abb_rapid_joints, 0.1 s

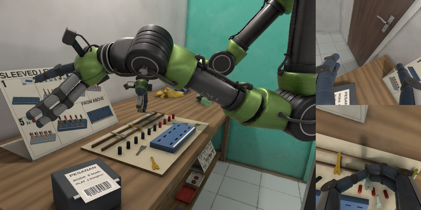R joints -8 30 64 40 -101 83, 616 -74 63, 1 0 -100, 35 -94 0, 0, tips 0 -9 130, 12 7 130, -12 8 131. L joints 36 -12 128 46 -48 85, 509 474 260, 65 57 -50, 75 -58 32, 126, tips 0 75 145, 12 -74 147, -12 -74 147. Torso joints 647. Base. Camera 109 739 364, 44 -86 -27, -88 -47 4
T_ROB_R: MoveAbsJ [-8.3,29.7,64.3,39.6,-100.6,82.9], vmax, fine, tool0;
T_ROB_R: g_MoveTo 0.0;
T_ROB_R: Set_thumb [0.0,-9.0,129.6];
T_ROB_R: Set_index [11.5,7.2,130.4];
T_ROB_R: Set_middle [-11.5,7.6,130.6];
T_ROB_L: MoveAbsJ [36.3,-12.1,128.2,45.6,-48.2,84.7], vmax, fine, tool0;
T_ROB_L: g_MoveTo 126.1;
T_ROB_L: Set_thumb [0.0,75.2,145.4];
T_ROB_L: Set_index [11.5,-74.0,146.6];
T_ROB_L: Set_middle [-11.5,-74.1,146.5];
Set_torso [646.8];
Set_base [0.0,0.0,0.0];

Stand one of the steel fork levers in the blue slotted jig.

T_ROB_R: MoveAbsJ [-8.6,25.8,73.0,39.5,-99.9,84.0], vmax, fine, tool0;
T_ROB_R: g_MoveTo 0.1;
T_ROB_R: Set_thumb [0.0,-5.5,127.0];
T_ROB_R: Set_index [11.5,5.3,129.5];
T_ROB_R: Set_middle [-11.5,4.5,128.4];
T_ROB_L: MoveAbsJ [36.3,-12.1,128.2,45.7,-48.2,84.6], vmax, fine, tool0;
T_ROB_L: Set_index [11.5,-74.1,146.5];
Set_base [0.1,-0.1,0.0];
